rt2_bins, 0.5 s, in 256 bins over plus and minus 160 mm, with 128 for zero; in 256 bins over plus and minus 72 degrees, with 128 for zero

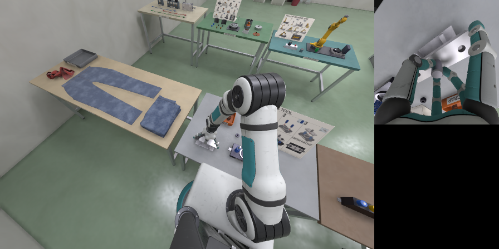R 420 243 926, 0 0 -100, 100 -1 0, 18, tips 0 -16 145, 93 -30 144, 10 15 146, -10 14 145, -92 -30 144. Base. Camera 5 218 1790, 46 22 -86, 42 -91 0

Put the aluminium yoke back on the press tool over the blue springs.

0 128 119 197 128 128 128 250 128 128 128 128 128 128 128 128 128 128 128 128 129 128 129 128 128 128
